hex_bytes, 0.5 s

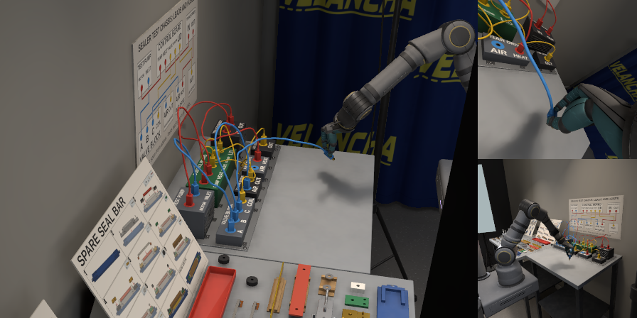R 292 881 1838, 0 100 1, -37 -1 93, 2, tips 12 30 104, 13 51 105, 5 38 53. Base. Camera 969, 2 44 90, 100 -3 0

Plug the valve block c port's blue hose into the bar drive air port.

C439507216ECB80A68FFF800800800800800800800800800800800800
